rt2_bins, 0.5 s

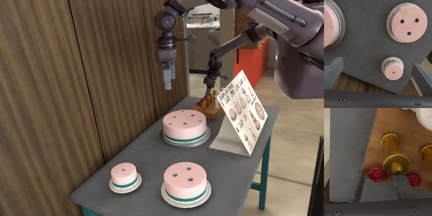R 387 -698 62, 26 0 -97, 0 100 0, 44. L 512 -7 400, 0 0 -100, 0 100 0, 110. Base. Camera 372 892 696, 18 -90 -40, -98 -16 -10

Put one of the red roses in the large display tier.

0 128 128 126 129 128 128 219 128 128 128 128 128 128 0 128 128 128
